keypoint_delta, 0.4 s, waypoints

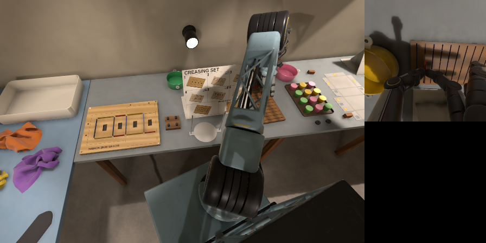R 521 849 867, 1 100 -4, 19 -4 -98, 0, tips 0 -11 175, 30 111 168, 0 8 177, -30 112 167. Base. Head -25 56. Camera 922, 0 83 55, 100 0 0

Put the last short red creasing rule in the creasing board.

R497482493500501500501501500t500510496i500497502m500486494r500487508 B500500499
